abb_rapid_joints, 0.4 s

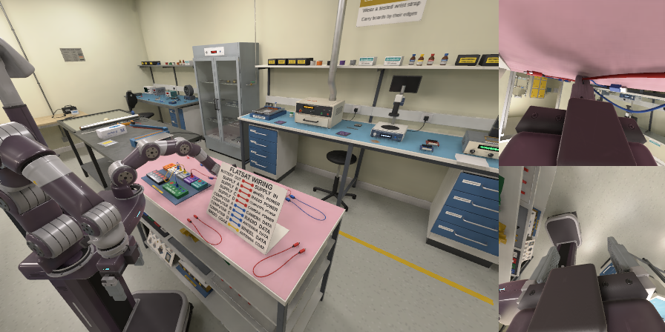R joints 19 -7 20 123 0 45 -19, 310 -273 217, 0 0 -100, 0 -100 0, 94. L joints 40 60 29 57 -79 -39 -137, 608 469 18, 81 -12 -58, 14 99 -1, 2. Torso joints 740. Base. Camera 676 -645 773, -2 88 -47, 100 1 -3
T_ROB_R: MoveAbsJ [18.8,-7.4,19.8,122.8,0.0,44.8,-18.8], vmax, fine, tool0;
T_ROB_R: g_MoveTo 94.0;
T_ROB_L: MoveAbsJ [39.9,59.6,28.9,57.1,-78.7,-38.6,-136.7], vmax, fine, tool0;
T_ROB_L: g_MoveTo 2.0;
Set_torso [739.9];
Set_base [0.0,0.0,0.0];

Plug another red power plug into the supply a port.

T_ROB_R: MoveAbsJ [18.9,-7.5,19.8,122.9,0.0,44.8,-18.9], vmax, fine, tool0;
T_ROB_L: MoveAbsJ [40.5,54.5,33.7,61.0,-75.3,-39.7,-141.8], vmax, fine, tool0;
T_ROB_L: g_MoveTo 0.0;
Set_base [0.1,-0.2,0.0];
